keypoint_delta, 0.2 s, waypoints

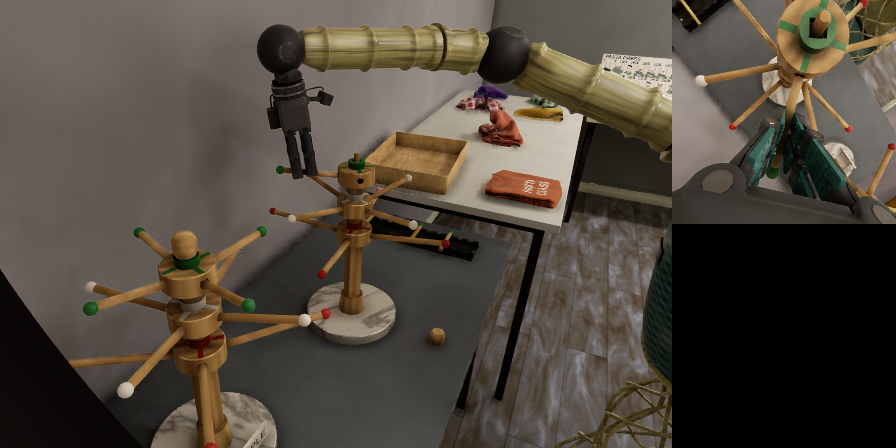R -60 359 917, 16 99 3, 18 0 -98, 10. Camera 756, 1 47 88, 100 -2 0

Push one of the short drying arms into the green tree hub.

R509500503502501490498501509
